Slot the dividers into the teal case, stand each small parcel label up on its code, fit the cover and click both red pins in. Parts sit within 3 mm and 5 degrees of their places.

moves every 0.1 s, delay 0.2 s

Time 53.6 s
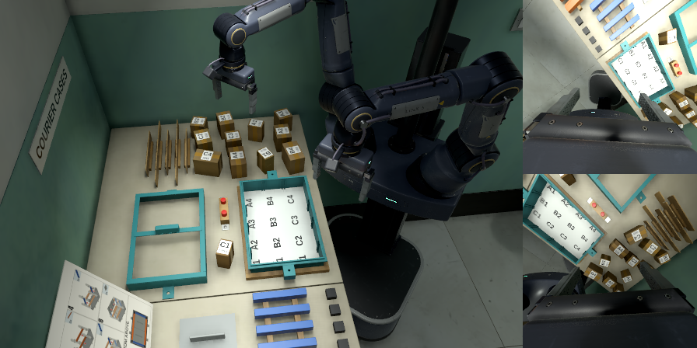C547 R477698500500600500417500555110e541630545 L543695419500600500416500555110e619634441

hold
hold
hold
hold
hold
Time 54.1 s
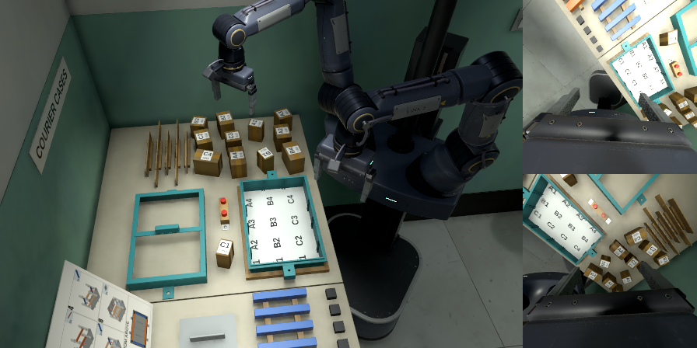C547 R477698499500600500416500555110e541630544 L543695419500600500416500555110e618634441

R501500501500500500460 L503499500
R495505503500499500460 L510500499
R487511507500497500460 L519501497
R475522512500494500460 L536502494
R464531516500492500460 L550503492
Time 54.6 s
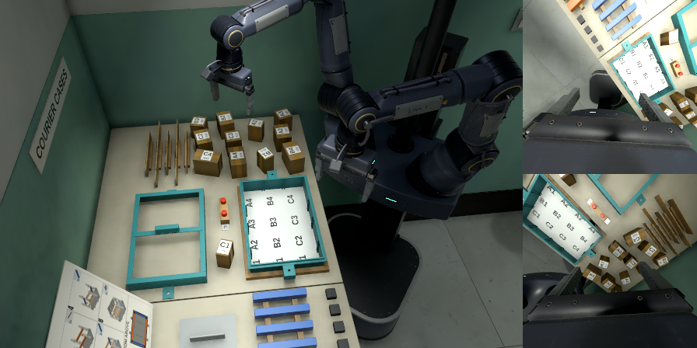C547 R474700501501600500415500553093e539630543 L547695418500600500416500555110e622633441

R456538520500489501460 L560503491
R453541522500487501460 L564503490
R451542523500485501460 L566503489
R451541522500485501463 L565504490
R452541522500485501500 L565504490
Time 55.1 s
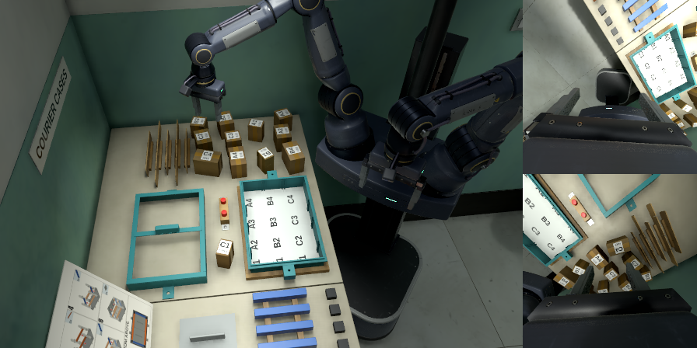C547 R451720511501600500406501534044e521635533 L577697413500600500416500555110e648629445

R451542522499484501500 L566504489
R452541521499484501500 L564504489
R451542522500485501500 L566504489
R450542522500486501500 L566504489
R451542522500487501500 L565504490
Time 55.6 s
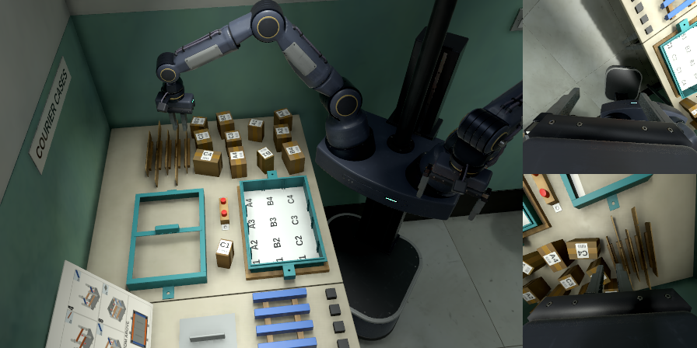C547 R425742522501600500400501507022e496653529 L611700408500600500416500555110e672632456

R455542520500488501500 L559506491
R461540517500491501500 L549509492
R475533511500495501500 L532514494
R489523504 L515515497
R497510501 L505510499
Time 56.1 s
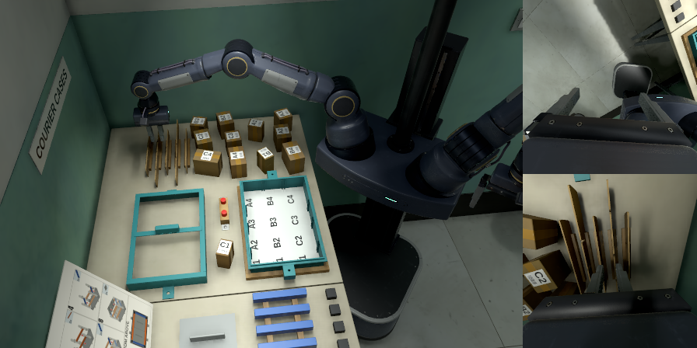C547 R404764532501600500401501489022e479683530 L637705404500600500416500555110e682635467

R500503500
R501499500
hold
hold
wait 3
R503497500 L503499500
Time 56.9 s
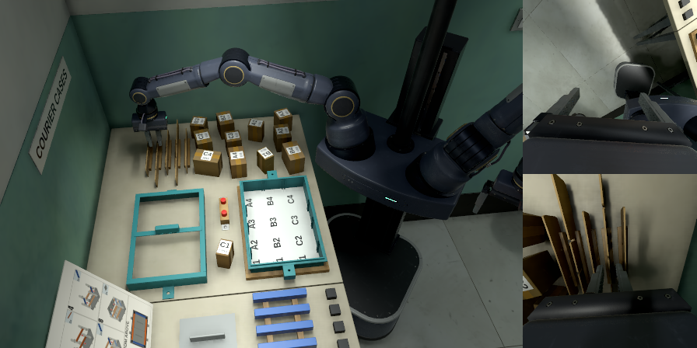C547 R403767532500600500401500489022e478686530 L638707403500600500416500555110e682635467

hold
hold
R501499501 L502500501
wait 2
R502504500
R503510500
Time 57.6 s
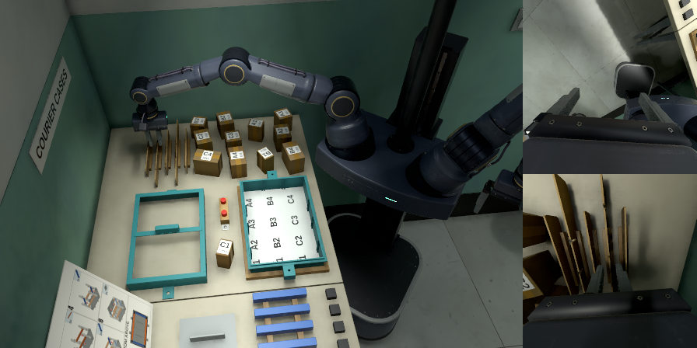C547 R403767532500600500401500489022e478685530 L639707403500600500416500555110e682635467

R502517500
R501521500
R502519500
R501511500
R501505500
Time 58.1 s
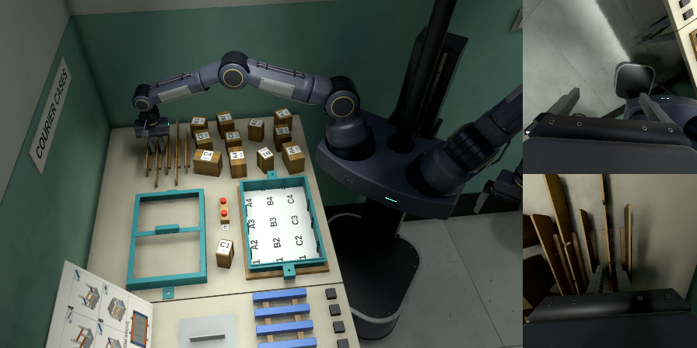C547 R404776532500600500401500489022e477689530 L638707403500600500416500555110e682635467

R501501501
hold
R501498501500500501478
hold
hold
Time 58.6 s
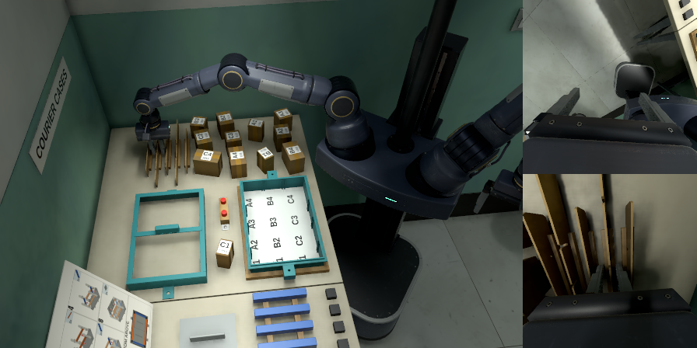C547 R404777532500600500401500489022e477690530 L638707403500600500416500555110e682635467

hold
hold
hold
R502499500
hold
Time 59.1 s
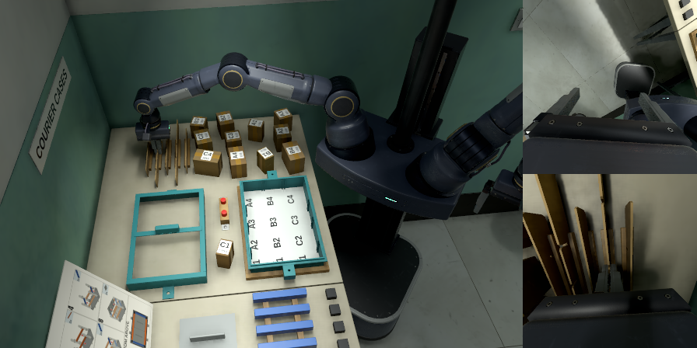C547 R403777532500600500401500489002e477690530 L638707403500600500416500555110e682635467

hold
R502491500
R502482500
R503471500
R506463497
R514455489
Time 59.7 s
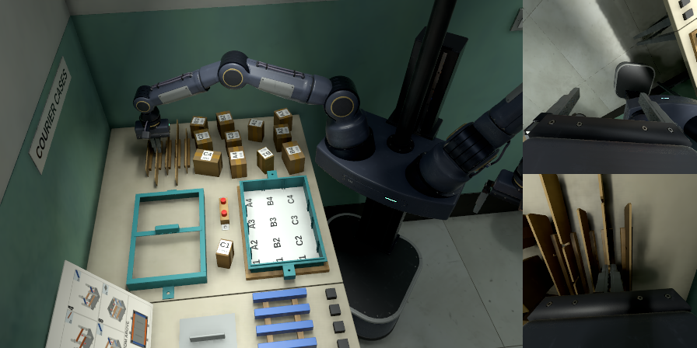C547 R404773532500600500401500489002e478685530 L638707403500600500416500555110e682635467

R525456480
R538467471
R547483464
R551493460
R552497459
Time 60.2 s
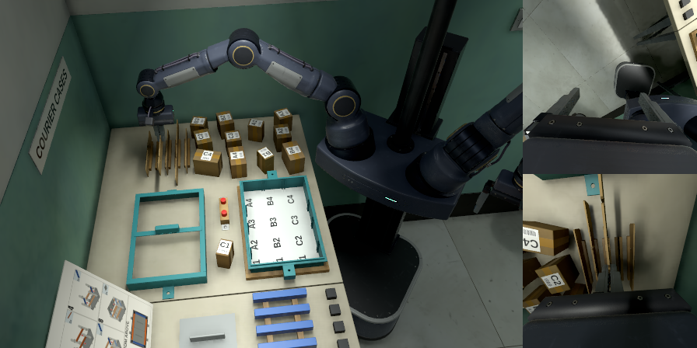C547 R416754522499600500401499489002e489661527 L639707403500600500416500555110e682635467

R551499460
R552499459
R551499460
R551500461
R551500461
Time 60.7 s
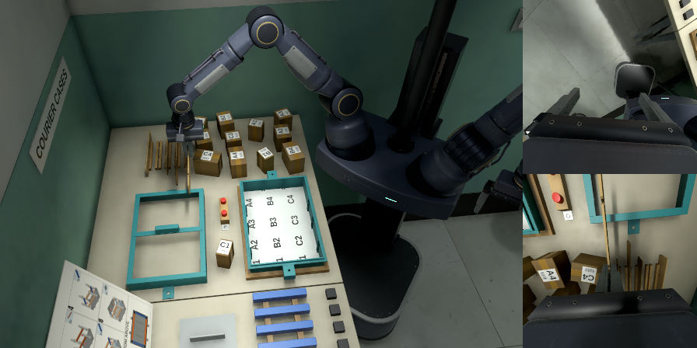C547 R443753500499600500401499489002e503646522 L639707403500600500416500555110e682635467

R551499460
R551499459
R551499460
R551499460
R550499461
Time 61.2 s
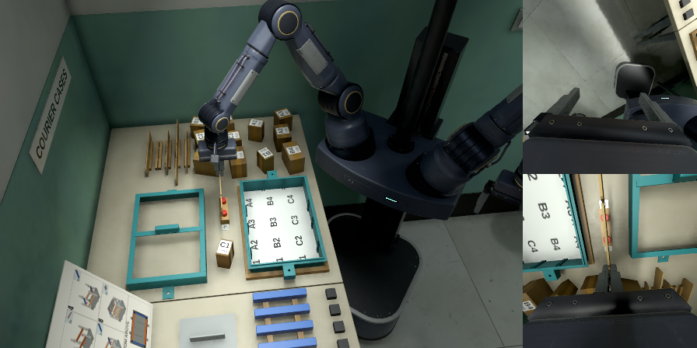C547 R469753478499600500401499489002e512640517 L639707403500600500416500555110e682635467

R550500461
R550501461
R543508466
R533515474
R519518485
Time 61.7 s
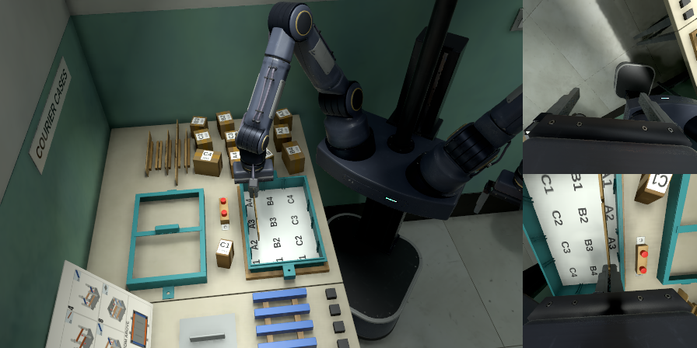C547 R496753457499600500401499489002e517639506 L639707403500600500416500555110e682635467

R508517495
R502511500
hold
hold
hold
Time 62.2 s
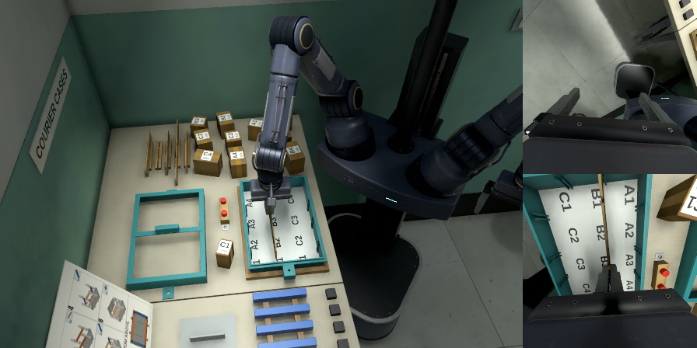C547 R503761451500600500401500489002e516641499 L639707403500600500416500555110e682635467

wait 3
R499500502
hold
R499500501
hold
hold
R500503501
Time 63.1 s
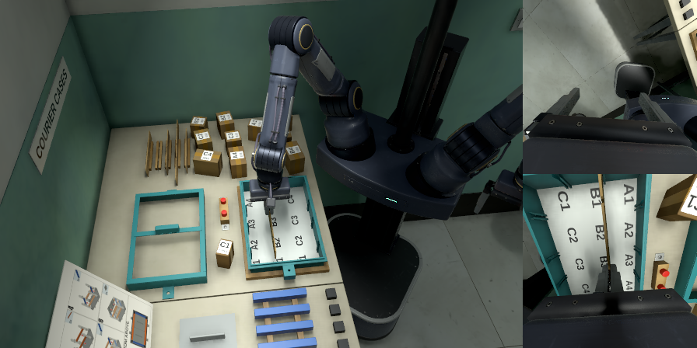C547 R502761451500600500401500489002e516642499 L639707403500600500416500555110e682635467

R500507501
R500510501
R501511501
R501512501
R501512501
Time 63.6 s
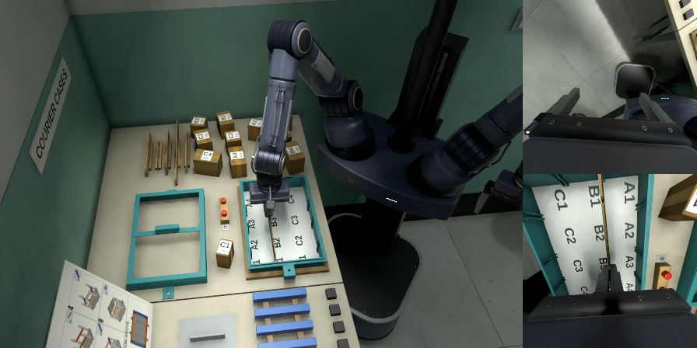C547 R502765451500600500401500489002e514643496 L639707403500600500416500555110e682635467

R500512501
R500512501
R500512501
R500512501
R500511501
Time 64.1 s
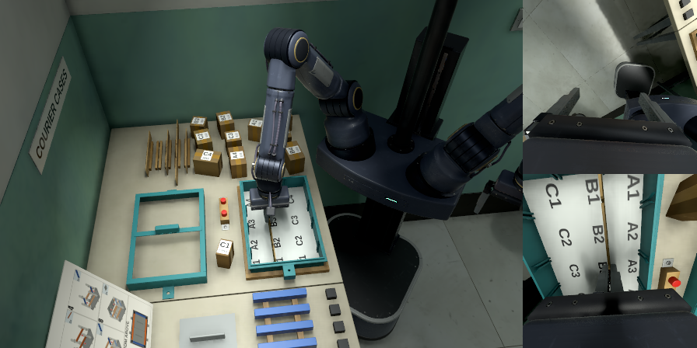C547 R502772451500600500401500489002e513647491 L639707403500600500416500555110e682635467

R500509501500500500516
R500505501
hold
hold
hold
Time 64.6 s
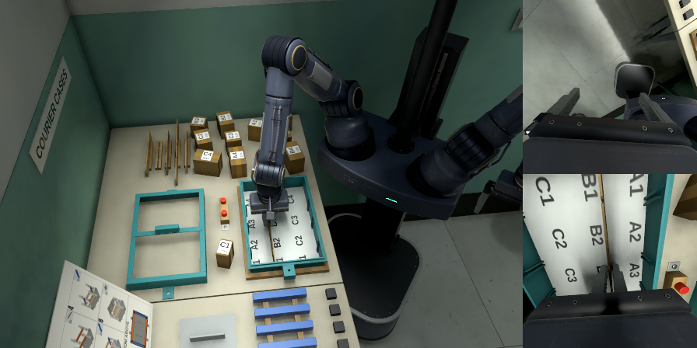C547 R502776452500600500401500489018e511649489 L639707403500600500416500555110e682635467

hold
R501490500
R500480501500501500500
R496466505500509500500
R490459511500519500500
R479466523500528500500
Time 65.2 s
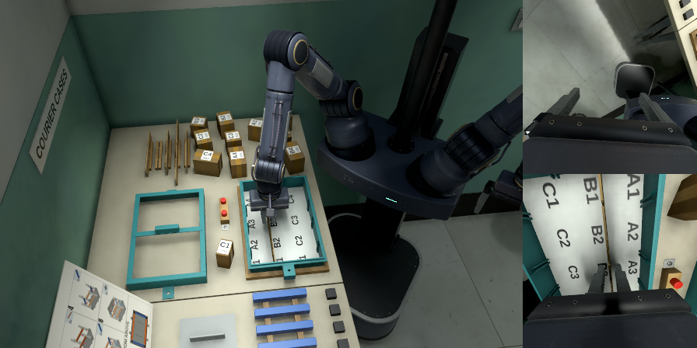C547 R501768452500600500400500494018e514645494 L639707403500600500416500555110e682635467

R469480533500533500504
R463492538500537499500
R463498538500538499500
R466500536500538500500
R467499535500538501500
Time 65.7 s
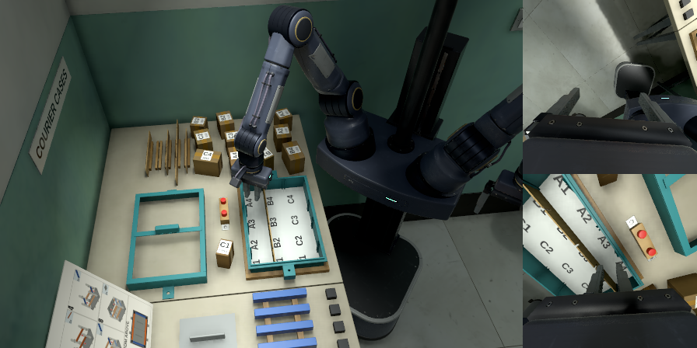C547 R486758468501600500415501552022e515639508 L639707403500600500416500555110e682635467

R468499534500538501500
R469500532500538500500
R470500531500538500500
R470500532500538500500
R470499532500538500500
